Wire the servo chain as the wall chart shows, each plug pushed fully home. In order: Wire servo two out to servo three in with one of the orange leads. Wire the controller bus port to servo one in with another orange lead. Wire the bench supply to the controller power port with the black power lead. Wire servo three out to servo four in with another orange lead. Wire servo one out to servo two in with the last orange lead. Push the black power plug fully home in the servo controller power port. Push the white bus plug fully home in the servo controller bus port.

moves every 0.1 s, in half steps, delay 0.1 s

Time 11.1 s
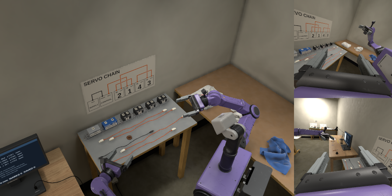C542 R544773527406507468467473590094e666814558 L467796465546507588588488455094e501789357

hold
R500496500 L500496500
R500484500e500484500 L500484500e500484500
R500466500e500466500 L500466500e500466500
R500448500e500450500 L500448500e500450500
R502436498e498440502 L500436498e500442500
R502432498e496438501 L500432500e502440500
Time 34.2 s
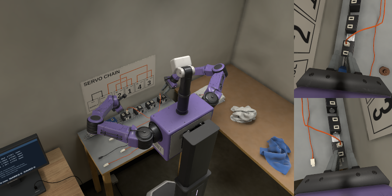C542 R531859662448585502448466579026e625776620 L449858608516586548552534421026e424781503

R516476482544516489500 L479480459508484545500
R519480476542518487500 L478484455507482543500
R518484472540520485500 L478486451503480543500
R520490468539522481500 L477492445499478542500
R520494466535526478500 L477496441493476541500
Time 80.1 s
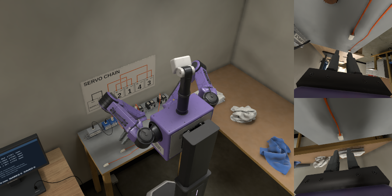C542 R569872619560567544441500581026e585775627 L454868538440569459560504420026e444764532

L510524485
L507520489
L505512495
L502506496500500500500
hold
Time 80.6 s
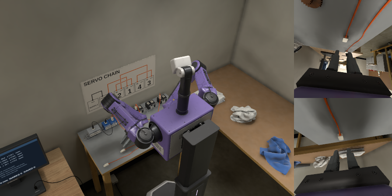C542 R569872619560567544441500581026e585775627 L456872536440567456560500420026e445768534

hold
R500514500 L500516500
R500532500 L500532500500502500500
R500550500502500500500 L502552500
R500560500 L502560500
R500554500 L502554500500502500500
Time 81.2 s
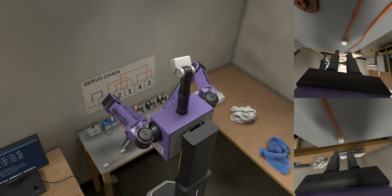C542 R569877619560566544441500581026e582780627 L456877536440567456559500419026e446774537

R500542500 L500542498
R500526500 L500526498
R500516500 L500516500
L500508500
L500504500
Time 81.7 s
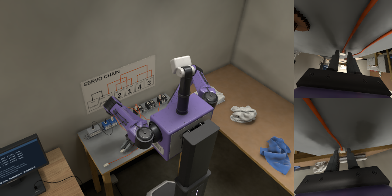C542 R569884619560566545441500581026e580785627 L456885536439567456558500419026e447779539

hold
hold
hold
R500500500500500500474 L500500500500500500474
hold
hold
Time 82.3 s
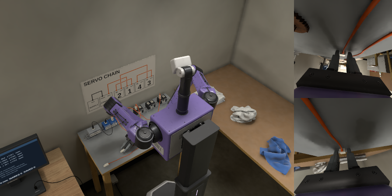C542 R569885619560566545441500581017e580785627 L456885536439567457558500419016e447779538

hold
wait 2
R500494500 L502492502
R500486500500500502500 L503476504504500499500
R498476502501500508500 L506458513512500498500
R493470505499500520500 L509448523527500497500
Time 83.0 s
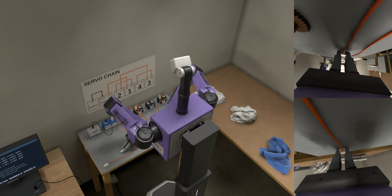C542 R569884619560566545441499581016e581784627 L456884536439567457558500419016e447778538

R491466509500500528500 L514444534539502497500
R486466512500498534500 L519444543547504498500
R486466514499498536500 L524444549549506496500
R482466518499496536500 L525446556549508496500
R481466520499496538500 L527448560547510494500
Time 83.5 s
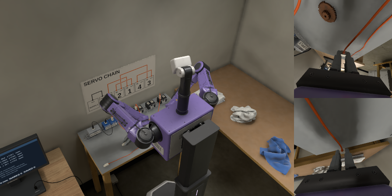C542 R567877621544578545442487580016e598776627 L460871544441578480557523421016e442764530

R479466524499494538500 L528450564545512494500
R477466525497494538500 L531450571545514492500
R474466527495492538500e611504468 L533450575545516492500
R472464529493492539500e616514458 L536450579546518490500
R472464533491490539500e623528449 L539450586544520487500
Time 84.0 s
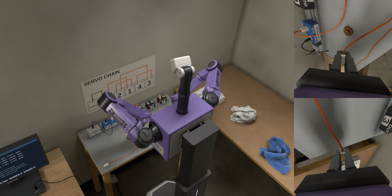C542 R562869626519588544444473578016e620774622 L466861559444582512551546427016e441757525

R469462534489488541500e618536441 L545450592540522483500
R467462536485488540500 L548450597537526480500
R465460538481486540500 L552454601531528476500
R465460540477486539500 L553458604526528471500
R464462542473484537500 L555466606518528466500
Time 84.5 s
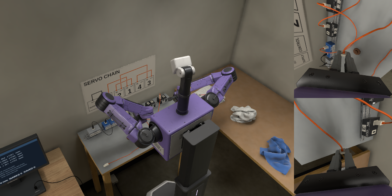C542 R555861634489593534446466577016e641782610 L476850578460581543547558433016e438757520

R467464540469486534500 L555472604513528461500
R467466538468486530500 L554478602507526459500
R469466536466488528500 L552484595502524456500
R471468535464490526500 L551490591498522455500
R474470533465492522500 L548494585496520453500
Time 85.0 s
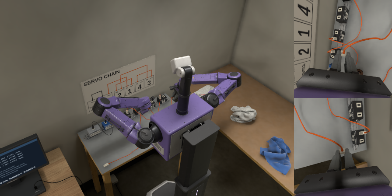C542 R549855641468594513446470579016e644784607 L486845598488584553549551429016e435763519

R476474531465492520500 L546498580492518453500
R476476529465494518500 L545500576490514452500
R476478529463494518500 L543502572488512452500
R478480529463496518500 L542506570488510452500
R478486529464498516500 L540510568488508452500
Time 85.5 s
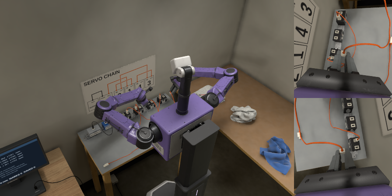C542 R543849648454587485445485582016e636778614 L496845616526585547554527420016e435777526

R478494529464498516500 L538514565486506452500
R479502525468500514500 L535518559487504456500
R484508518474500511500 L528520548489504462500
R489512511483500508500 L522520535493502473500
R493514505 L515520524
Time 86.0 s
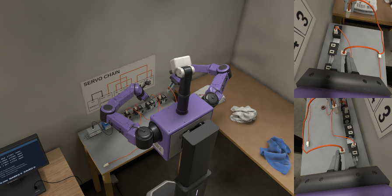C542 R539849654446577465445499583016e627778619 L503848629552576538555503417016e441792533

R496512501 L508518515
R498508500 L505514511
R498504500
R500502500 L502504502
L500502500
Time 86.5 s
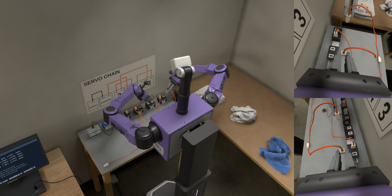C542 R538850654445575463444500583016e625779620 L505851632556574537555500417016e443795535

hold
hold
hold
R488504519 L488504517
R475512535 L475510535500500498500
R465532550 L467530550
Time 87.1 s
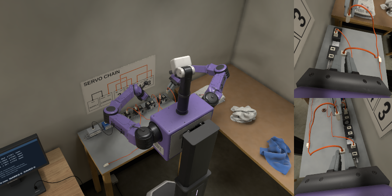C542 R538851654445575463444500583016e625779621 L505851632556574537555500417016e443795535

R465550552500502500500 L465550554501500496500
R473562539 L475560541
R485560522 L485560522
R495550507 L495550507
R500540500 L498540500
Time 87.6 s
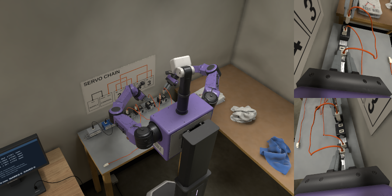C542 R532861664445575463445501583016e611784626 L499861641557573537555499416016e452803540

R500528498 L500528500
R500522500 L500520500
R500514502 L500514500
R500512500 L500512500
R500512498 L500512498
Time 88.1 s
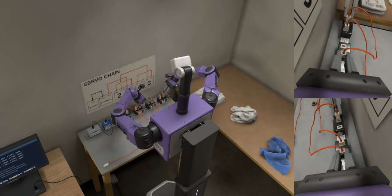C542 R532867664445575463445500583016e609787626 L499867641557573537555499417016e453806541

R500516500500500500500 L498516498
R500522500 L498522500
R500526500 L498526500
R500524498 L500524500
L500520500498500502500
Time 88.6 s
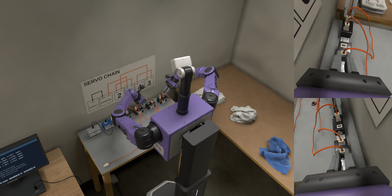C542 R532869664444574463445499584016e609788626 L499869641557572538555500417016e454807541

R500512500 L500510500
R500506500 L500506500
L500504500
hold
hold
